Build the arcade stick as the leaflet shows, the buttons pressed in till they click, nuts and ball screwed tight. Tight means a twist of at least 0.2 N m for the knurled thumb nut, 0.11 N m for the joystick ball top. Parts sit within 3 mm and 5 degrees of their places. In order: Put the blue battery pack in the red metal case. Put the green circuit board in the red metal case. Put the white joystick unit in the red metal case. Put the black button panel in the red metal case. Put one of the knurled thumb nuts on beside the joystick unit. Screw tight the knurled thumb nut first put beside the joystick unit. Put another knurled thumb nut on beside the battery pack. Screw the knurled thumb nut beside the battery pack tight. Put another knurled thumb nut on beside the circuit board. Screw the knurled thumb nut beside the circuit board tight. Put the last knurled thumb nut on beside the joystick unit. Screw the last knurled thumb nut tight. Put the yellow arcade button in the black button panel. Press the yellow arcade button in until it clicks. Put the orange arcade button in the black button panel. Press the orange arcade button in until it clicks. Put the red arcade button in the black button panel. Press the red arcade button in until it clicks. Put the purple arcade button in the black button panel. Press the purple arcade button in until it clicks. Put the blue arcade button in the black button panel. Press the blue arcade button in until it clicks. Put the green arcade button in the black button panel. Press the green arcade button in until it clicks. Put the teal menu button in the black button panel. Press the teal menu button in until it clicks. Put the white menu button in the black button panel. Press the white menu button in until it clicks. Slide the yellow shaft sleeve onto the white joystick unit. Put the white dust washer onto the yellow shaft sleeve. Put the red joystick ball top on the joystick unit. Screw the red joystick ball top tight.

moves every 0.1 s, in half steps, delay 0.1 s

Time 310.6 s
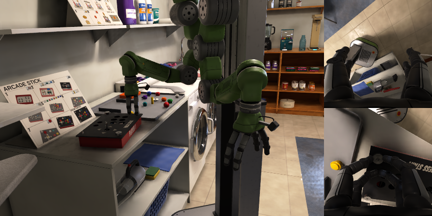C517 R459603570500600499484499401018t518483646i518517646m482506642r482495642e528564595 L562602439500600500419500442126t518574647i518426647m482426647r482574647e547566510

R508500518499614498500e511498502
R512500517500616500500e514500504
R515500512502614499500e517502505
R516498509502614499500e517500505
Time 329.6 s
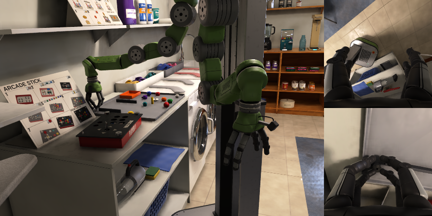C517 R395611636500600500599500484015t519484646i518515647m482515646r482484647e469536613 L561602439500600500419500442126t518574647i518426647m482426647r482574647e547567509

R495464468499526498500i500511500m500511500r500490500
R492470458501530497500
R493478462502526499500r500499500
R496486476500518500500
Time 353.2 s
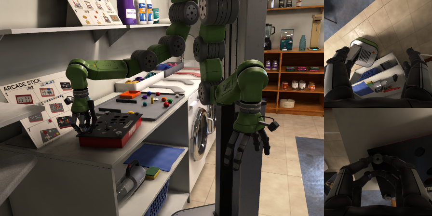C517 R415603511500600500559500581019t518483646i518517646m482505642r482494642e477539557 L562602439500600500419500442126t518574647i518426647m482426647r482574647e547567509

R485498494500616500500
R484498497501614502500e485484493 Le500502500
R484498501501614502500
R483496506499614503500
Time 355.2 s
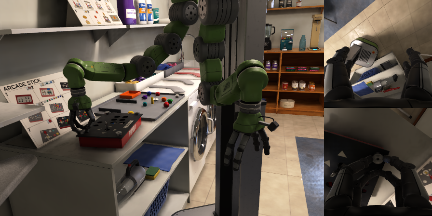C517 R411603518500600501400500497019t519483646i518518646m482505642r482494642e476546561 L562602439500600500419500442126t518574647i518426647m482426647r482574647e547567509

hold
hold
R501498502500496500500t500515494i500478490m500488494r500512494
R501498502500492500500t500505498i500492497m500496498r500504498
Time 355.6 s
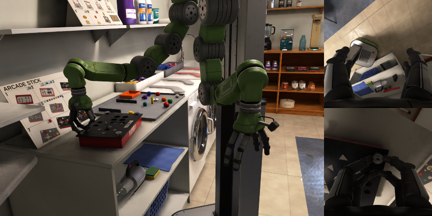C517 R411603518500600501400500498019t519483646i518517646m482505642r482494642e476546561 L562602439500600500419500442126t518574647i518426647m482426647r482574647e547567509

R499498503498480501500t500499500i500501500m500501500r500499500
R496498501498464501500t500499500i500501500m500501500r500499500
R491498499500432500500t500498500i500501500m500501500r500499500
R486498496500402500500t500498500i500502500m500502500r500498500
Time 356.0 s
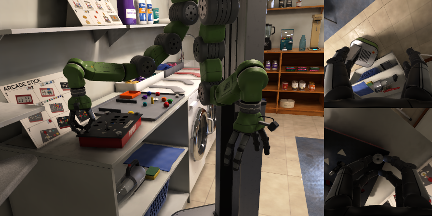C517 R410603518500600500405500468023t519481646i518520647m482507643r482492643e475545560 L562602439500600500419500442126t518574647i518426647m482426647r482574647e547567509

R487498494500390500500t500494500i500505500m500508501r500492501
R490498491500388500500t500494500i500505500m500512503r500488503
R492498488500386500500t500497500i500503500m500512503r500488503
R495498485500386500500i500501500m500509502r500492502
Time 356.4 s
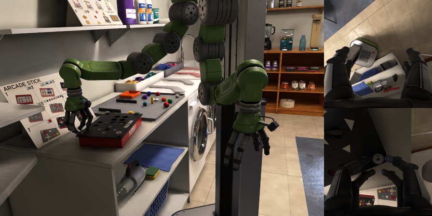C517 R407603516500600500461500408034t519475646i518525647m482518645r482482645e472540558 L561602439500600500419500442126t518574647i518426647m482426647r482574647e547567509

R499498484500386500500t500501500i500499500r500495501
R503498484500386500500m500503501r500497501
R507498485500386500500m500502501
R512498487500386500500
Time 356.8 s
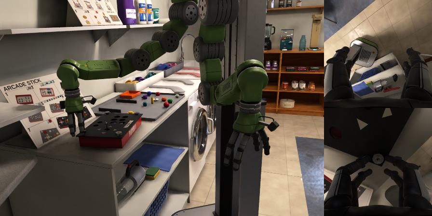C517 R407603512500600500544500410033t519476646i518524647m482523646r482477646e471536556 L562602439500600500419500442126t518574647i518426647m482426647r482574647e547567509

R513498489500388500500
R516500492500388500500
R517498494500386500500
R519498500500386500500
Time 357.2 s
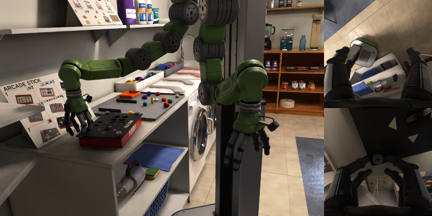C517 R410603509500600501597500474032t519476646i518524647m482523647r482477646e473536555 L562602439500600500419500442126t518574647i518426647m482426647r482574647e547567509

R520498504500386500500
R519498506500386500500
R518498509500386500500
R517500513500386500500
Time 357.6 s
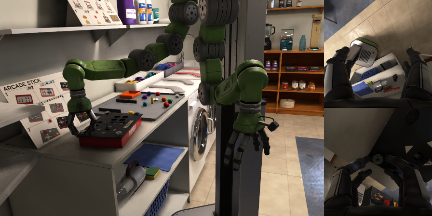C517 R414603510499600500583500556032t519476646i518524647m482523647r482477646e476538556 L562602439500600500419500442126t518574647i518426647m482426647r482574647e547567509

R514500516500386500500
R508498518502388499500
R505498520501386497500
R503500520499386498500
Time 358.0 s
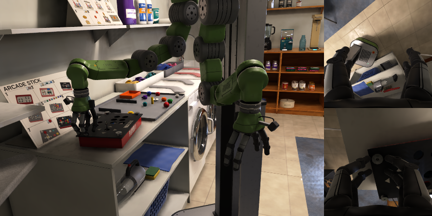C517 R416603513500600501512499599032t519476646i518524647m482523647r482477646e478538559 L562602439500600500419500442126t518574647i518426647m482426647r482574647e547567509

R500498519500386500500
R498500518500390500500
R494498515500410500500
R496498512500434500500
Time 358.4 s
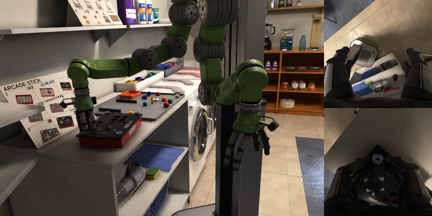C517 R415603517500600500438500579032t519476646i518524647m482523647r482477646e479537561 L562602439500600500419500442126t518574647i518426647m482426647r482574647e547567509

R498498507500464500500
R499500504500488500500
R501498502
hold
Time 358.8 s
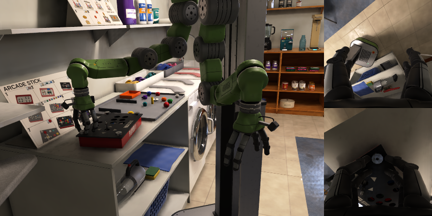C517 R415603517500600500426500568032t519476646i518524647m482523647r482477646e478536561 L562602439500600500419500442126t518574647i518426647m482426647r482574647e547567509

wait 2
R503498501500502500500t500505500i500494500m500494500r500505500
R502498499500506500500t500511500i500489500m500489500r500511500
R504498499500516500500t500509500i500492500m500492500r500508500
R506498498500532500500t500505498i500491497m500492497r500508497
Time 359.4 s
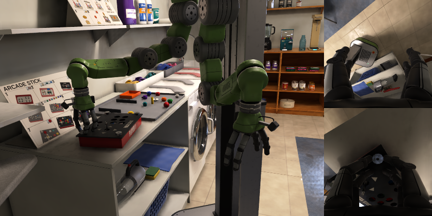C517 R415603517500600500433500574022t519482647i518519648m482515647r482485646e478537561 L562602439500600500419500442126t518574647i518426647m482426647r482574647e547567509

R506500494500566500500t500511494i500480491m500484492r500515493
R507498489500598500500t500518491i500471485m500477487r500523488
R507498485498612501500m500482490r500518491
R503498484499614503500t500520491i500472486m500484492r500516492
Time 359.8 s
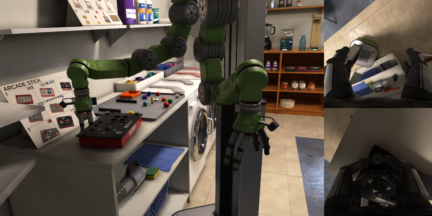C517 R416603514500600500488500599019t519482646i518517646m482505641r482494642e479539559 L561602439500600500419500442126t518574647i518426647m482426647r482574647e547567509

R499496484501614502500
R495496485500614500500
R491496486498614501500
R488496489499614503500
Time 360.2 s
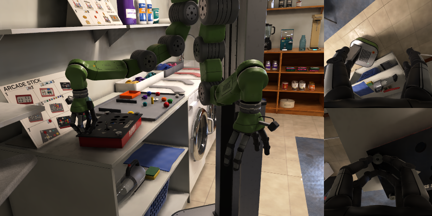C517 R415603510500600500575500566019t518483646i518517646m482505642r482494642e477539557 L561602439500600500419500442126t518574647i518426647m482426647r482574647e547567509

R487496492501614502500
R484496497500614500500
R484496501498614501500
R484496503499614503500
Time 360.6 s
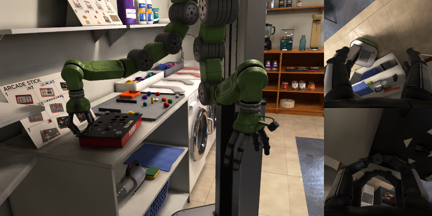C517 R411603509500600500599500487019t518483646i518517646m482505642r482494642e474537555 L561602439500600500419500442126t518574647i518426647m482426647r482574647e547567509

R484496508501616502500
R485496512500616500500
R488498515500614500500
R491498518500614500500
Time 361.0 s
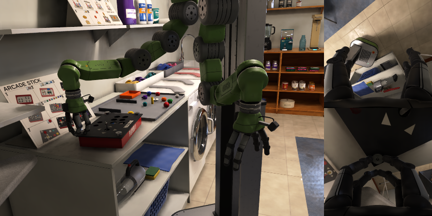C517 R408603511500600500563500422019t518483646i518517646m482505642r482494642e471537555 L562602439500600500419500442126t518574647i518426647m482426647r482574647e547567509

R494496519500614500500
R499496522501614502500
R503496522501614502500
R507498521500616500500
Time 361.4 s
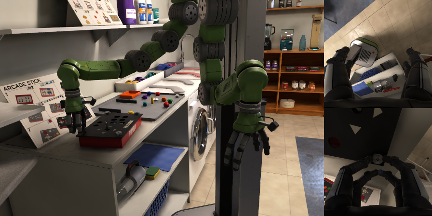C517 R407603515499600501472500404019t518483646i518517646m482505642r482494642e472540557 L561602439500600500419500442126t518574647i518426647m482426647r482574647e547567509

R511498519500614500500
R514498516498614501500
R515498514498614501500
R518496511500610500500
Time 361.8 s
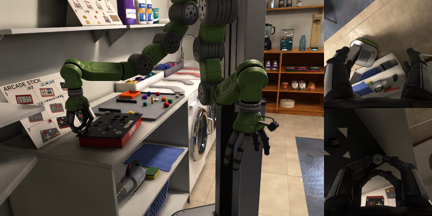C517 R409603518499600500414499450019t518483646i518517646m482505642r482494642e474544560 L561602439500600500419500442126t518574647i518426647m482426647r482574647e547567509

R517496507500590500500
R512498504500566500500
R507498502499536498500
hold
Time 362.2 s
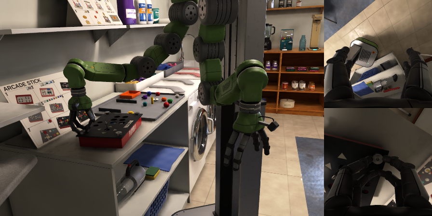C517 R411603518500600501400500499019t518483646i518517646m482505642r482494642e476546561 L562602439500600500419500442126t518574647i518426647m482426647r482574647e547567509

hold
R501496502500496500500t500515494i500478490m500488494r500512494
R501494502500492500500t500505498i500492497m500496498r500504498
R499496503498480501500t500499500i500501500m500501500r500499500
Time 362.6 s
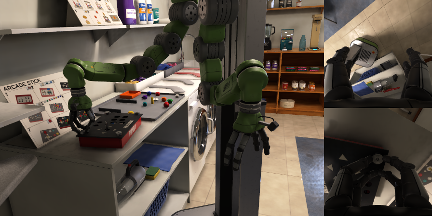C517 R411603518500600501400500496019t519482646i518517646m482505642r482494642e475546560 L561602439500600500419500442126t518574647i518426647m482426647r482574647e547567509

R496496501498464501500t500499500i500501500m500501500r500499500
R492496501500432500500t500499500i500501500m500501500r500499500
R489498498500402500500t500498500i500502500m500502500r500498500
R487498492500390500500t500495500i500504500m500507501r500493501
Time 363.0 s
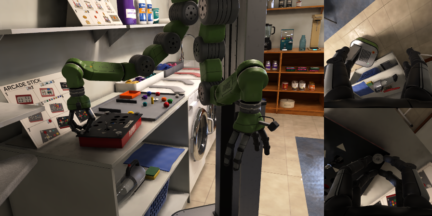C517 R409603518500600500414500450025t519480646i518520647m482507642r482492643e474544560 L562602439500600500419500442126t518574647i518426647m482426647r482574647e547567509

R490498489500388500500t500495500i500505499m500512502r500488502
R491498486500386500500t500497500i500503500m500512503r500488503
R495498487500386500500t500500501m500510502r500491502
R499498485500386500500t500501500m500506502r500495502
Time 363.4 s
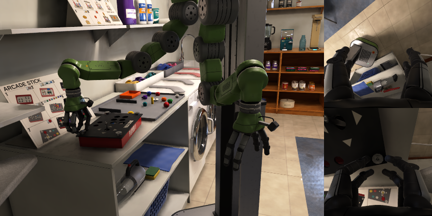C517 R407603514500600501481501402033t519475646i518524646m482520645r482479645e471539557 L561602439500600500419500442126t518574647i518426647m482426647r482574647e547567509

R505498483500386500500r500497501
R507498485498386501500m500502501
R510498486498386501500
R513498489500388500500
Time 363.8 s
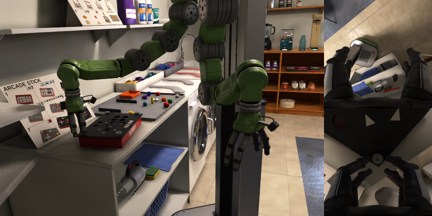C517 R408603511500600500562500422032t519476646i518524647m482523646r482477646e471537555 L562602439500600500419500442126t518574647i518426647m482426647r482574647e547567509

R516498492500388500500
R518500496500386500500
R519498500500386500500
R520498504500386500500
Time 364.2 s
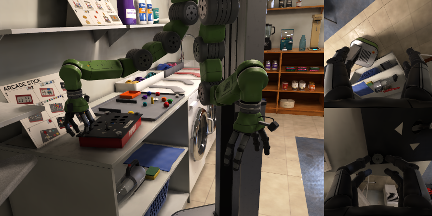C517 R411603509500600500600500495032t519476646i518524647m482524647r482477646e474537555 L562602439500600500419500442126t518574647i518426647m482426647r482574647e547567509

R519498506500388500500
R518498509500386500500
R515498512500386500500
R514500516500386500500
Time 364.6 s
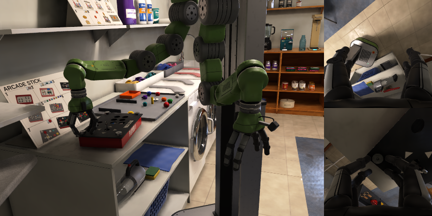C517 R415603510500600500569500572032t519476646i518524647m482524647r482477646e477539557 L562602439500600500419500442126t518574647i518426647m482426647r482574647e547567509

R511500519500386500500
R507498519502386499500
R503498520502386499500
R498498520500386500500
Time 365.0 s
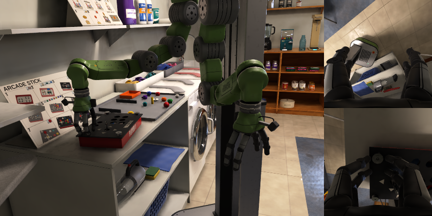C517 R416603515500600501480499598032t519476646i518524647m482524647r482477646e479539559 L562602439500600500419500442126t518574647i518426647m482426647r482574647e547567509

R496500518500390500500
R494498515500408500500
R496500512499434498500
R498498507500464500500
